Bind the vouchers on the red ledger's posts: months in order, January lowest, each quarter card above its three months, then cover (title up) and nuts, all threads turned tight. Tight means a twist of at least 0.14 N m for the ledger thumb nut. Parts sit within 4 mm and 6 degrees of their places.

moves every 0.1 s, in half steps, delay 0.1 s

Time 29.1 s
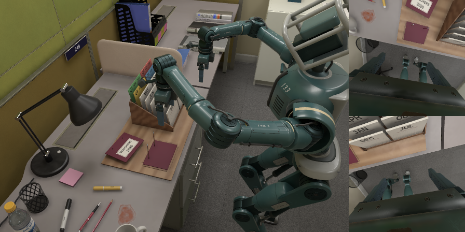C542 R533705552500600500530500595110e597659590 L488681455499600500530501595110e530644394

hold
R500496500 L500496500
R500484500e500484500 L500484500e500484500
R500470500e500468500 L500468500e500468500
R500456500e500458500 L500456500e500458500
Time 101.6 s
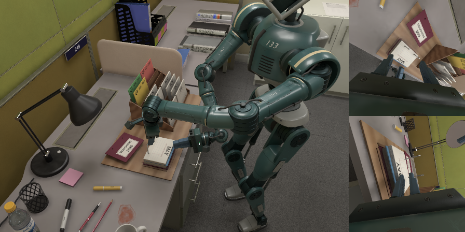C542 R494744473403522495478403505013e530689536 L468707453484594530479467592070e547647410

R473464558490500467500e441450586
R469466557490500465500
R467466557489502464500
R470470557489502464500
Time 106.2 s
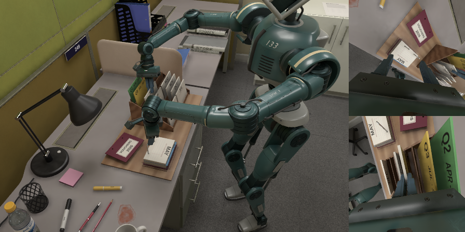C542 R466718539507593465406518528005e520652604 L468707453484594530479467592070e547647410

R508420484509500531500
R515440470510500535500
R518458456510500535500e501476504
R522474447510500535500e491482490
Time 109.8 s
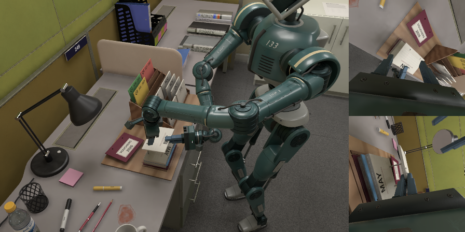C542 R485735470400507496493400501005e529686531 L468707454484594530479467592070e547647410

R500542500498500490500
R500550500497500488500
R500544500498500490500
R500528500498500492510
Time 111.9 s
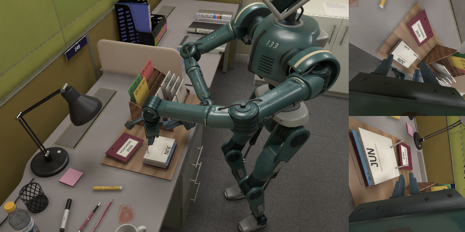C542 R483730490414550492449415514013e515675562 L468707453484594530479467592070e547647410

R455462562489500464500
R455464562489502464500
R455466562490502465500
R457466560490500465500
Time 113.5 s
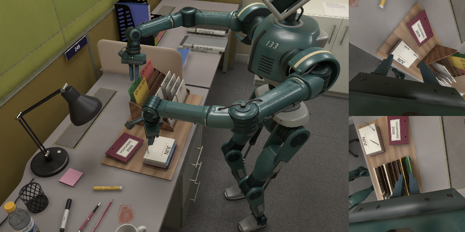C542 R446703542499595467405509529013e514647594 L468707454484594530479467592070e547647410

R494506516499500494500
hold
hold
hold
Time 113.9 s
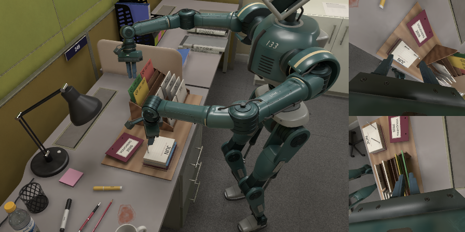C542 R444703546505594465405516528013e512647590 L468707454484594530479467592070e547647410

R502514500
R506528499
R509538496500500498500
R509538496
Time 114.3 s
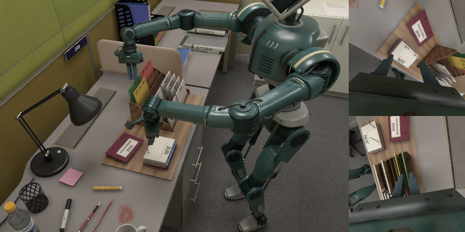C542 R445706546505594465405515528013e513649591 L468707453484594530479467592070e547647410

R507532496499500496500
R506524499499500494500
R502512500
hold
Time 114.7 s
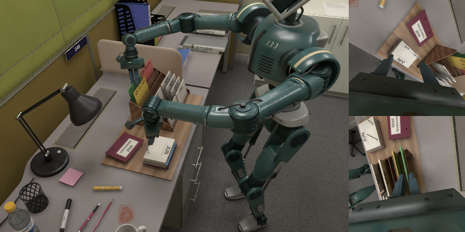C542 R447713545508593465406518528013e513652590 L468707454484594530479467592070e547647410

hold
R502500500500500500487
hold
hold
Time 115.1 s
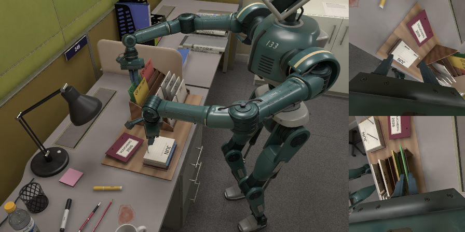C542 R447713545508593465406519528005e513652589 L468707453484594530479467592070e547647410

hold
hold
hold
R496484501
R494464501
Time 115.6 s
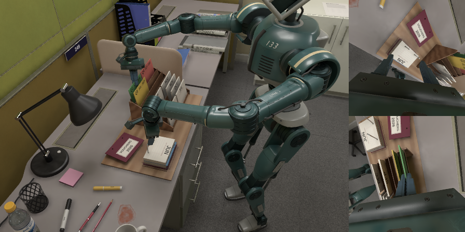C542 R447713545508593465406519528002e513652590 L468707453484594530479467592070e547647410

R492436502501500506500e498466511
R494414501503500514500e508452531
R502404500508500523500e518454547
R509406494509500531500e526458555
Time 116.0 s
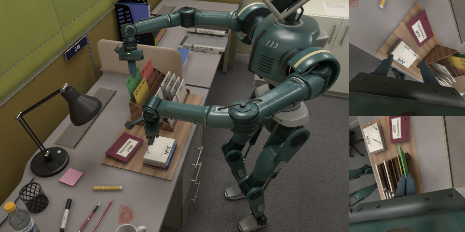C542 R445698546502594466405512529002e513646592 L468707453484594530479467592070e547647410

R516422482510500535500
R525448469510500535500
R532478453510500535500
R537500442510500535500
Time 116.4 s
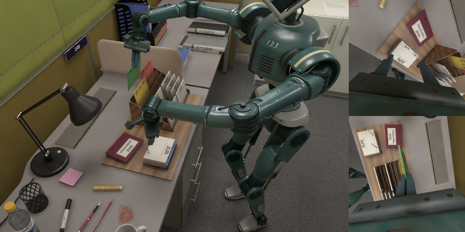C542 R450684541477594474406485529002e518638603 L468707453484594530479467592070e547647410

R543514432510498535500
R547522429510498535500
R545528430511498536500
R543530430511500536500
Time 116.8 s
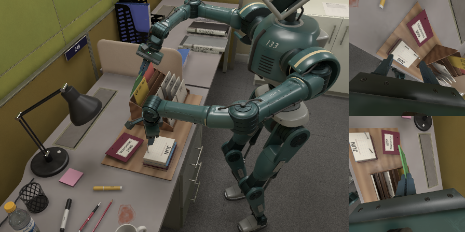C542 R459687527453586481413458526002e519639604 L468707453484594530479467592070e547647410

R541534430510500535500
R539538431510500535500
R539542433511500536500e469528429
R537544433511500536500
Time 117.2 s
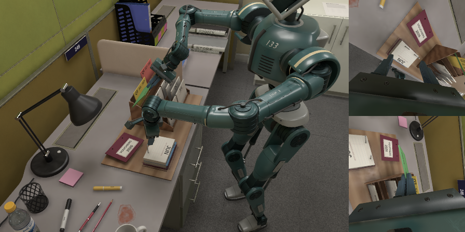C542 R468695512432572488427435521002e514644594 L468707453484594530479467592070e547647410

R535546434511500536500
R533550432511500536500
R533552432511500536500
R533554432511498536500
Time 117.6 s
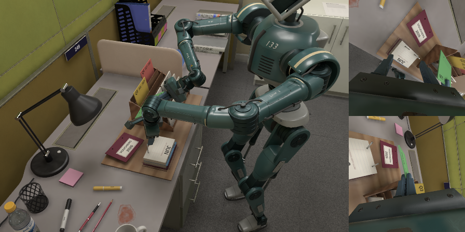C542 R475705497415552493447416515002e509654575 L468707454484594530479467592070e547647410

R530558435511498536500
R528560438511500536500e528560394
R530562435511500536500e540560394
R528562436510498535500e552562399
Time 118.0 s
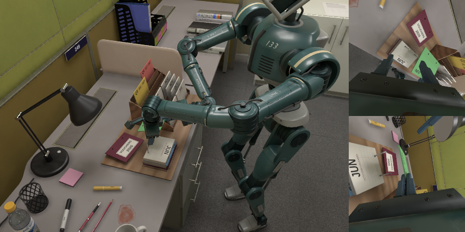C542 R482718483404527495472404507002e512667552 L468707454484594530479467592070e547647410

R524562439509498531500
R518554446508500525500
R511540462506500515500e554550458
R503526479e533534484
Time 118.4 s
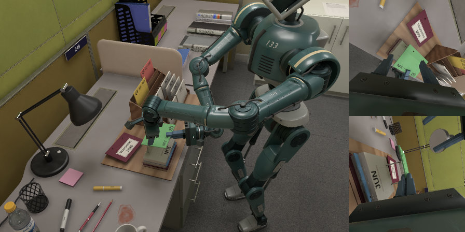C542 R487730470400506496494400501002e524680532 L468707453484594530479467592070e547647410

R497514495500500500500
R498506500500500500500
hold
hold
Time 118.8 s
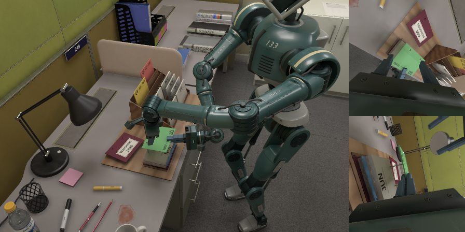C542 R487733469400505496495400500002e529685530 L468707454484594530479467592070e547647410

R500502500
R500506502500500498500e504510507
R500510502499500496500e507514511
R500516502499500496500e508514508
R500522500499500494500e509512504
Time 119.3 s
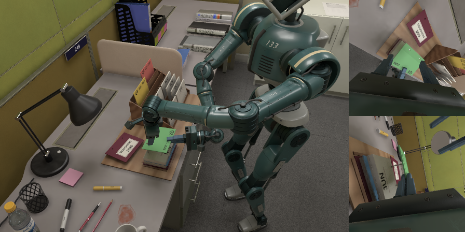C542 R487734469400506496494400501002e530686531 L468707453484594530479467592070e547647410

R500528500498500492500
R498538500498500490500
R498544500495500489500
R500536500496500491500
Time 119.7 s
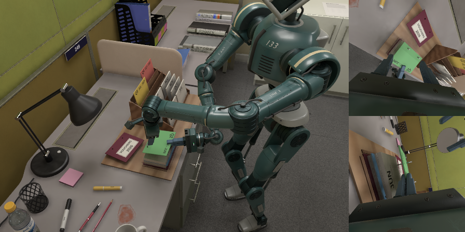C542 R487740469401511496488401502002e532689531 L468707453484594530479467592070e547647410

R500524500498500492511
R500512500
hold
hold
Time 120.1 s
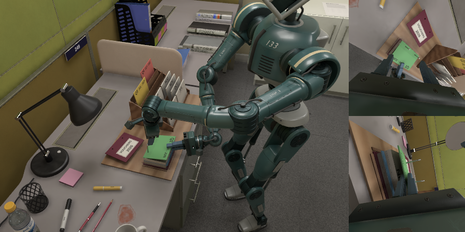C542 R487746469402517496483402504011e534691531 L468707453484594530479467592070e547647410

hold
hold
R514500499
R530496497
R546486503500500498500
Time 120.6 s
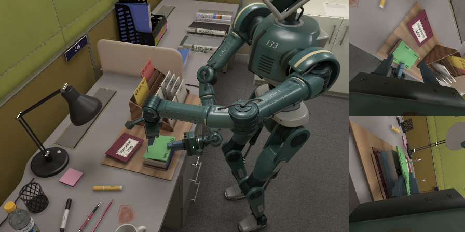C542 R488746469402517496483402504013e534691531 L468707454484594530479467592070e547647410

R552478518499500496500
R541474542497500488500e462486548
R527474561493500479500e449478570
R516480576491500471500e449476588
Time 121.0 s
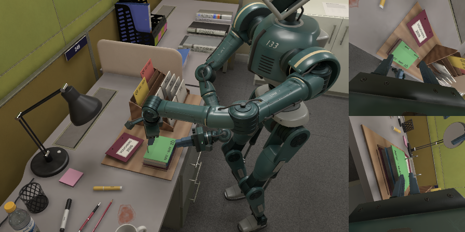C542 R498742473402521495478403505013e531691537 L468707453484594530479467592070e547647410

R512488582490500465500e458478599
R510492582489502464500e465476603
R507492581489502464500e474472605
R505492581489502464500e483466607
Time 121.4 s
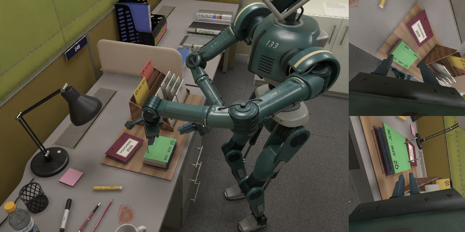C542 R501738490411544493455411512013e521686557 L468707454484594530479467592070e547647410

R505492581490500465500e489460610
R505492581490500465500e498456612
R505492581489502464500e506450612
R504490583489502464500e517444613
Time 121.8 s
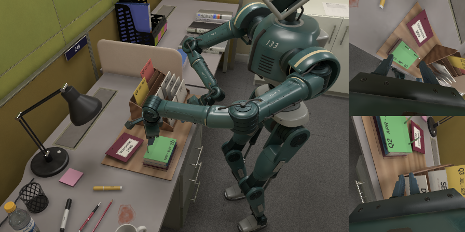C542 R502737507425566489434428518013e519677581 L468707454484594530479467592070e547647410

R504490583490500465500e527438613
R503488582490500465500e538436608
R501488582489500464500e546430598
R500488584489500464500
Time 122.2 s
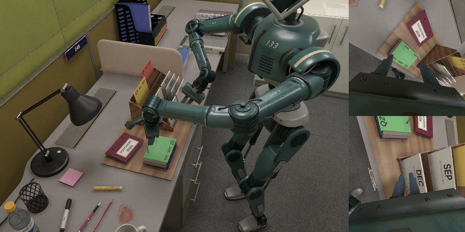C542 R504734525445582483417450524013e525664605 L468707454484594530479467592070e547647410

R500488584489500464500
R500488584489500464500
R496486585489502464500
R497486583489502464500
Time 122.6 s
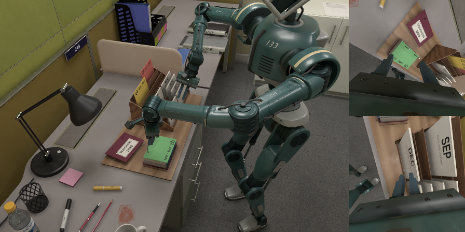C542 R504731544469592476407476527013e538650623 L468707454484594530479467592070e547647410

R497486583489500464500
R497490581490500465500
R497494575490500467500
R499500554492498477500
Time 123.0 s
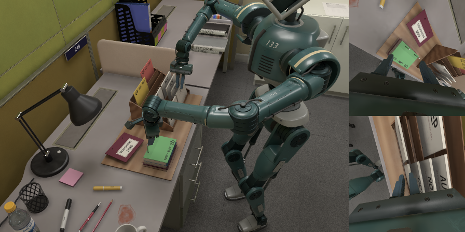C542 R503729561493595469404503529013e550644631 L468707454484594530479467592070e547647410

R500506533495498487500
R502506516
hold
hold
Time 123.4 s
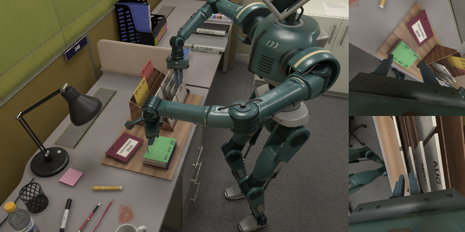C542 R502729570504593465405515528013e552644632 L468707453484594530479467592070e547647410

hold
R504514499
R505528497
R507538496500500498500
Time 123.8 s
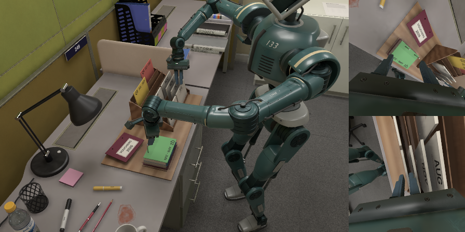C542 R503731570504594465405515528013e552644632 L468707453484594530479467592070e547647410

R510538498499500496500
R510532498499500494500
R506524499499500494500
hold
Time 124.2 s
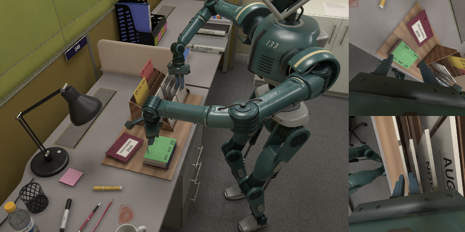C542 R505738569507593464406518528013e549646630 L468707454484594530479467592070e547647410

R500504500
hold
R500500500500500500487
hold
hold
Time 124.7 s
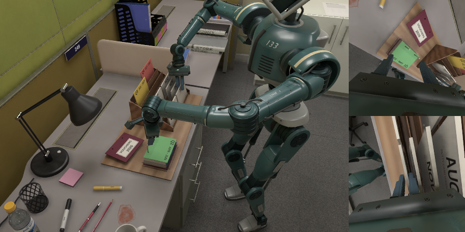C542 R505739569508593464406519528007e548647630 L468707454484594530479467592070e547647410

hold
hold
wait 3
R498484500
R496464501
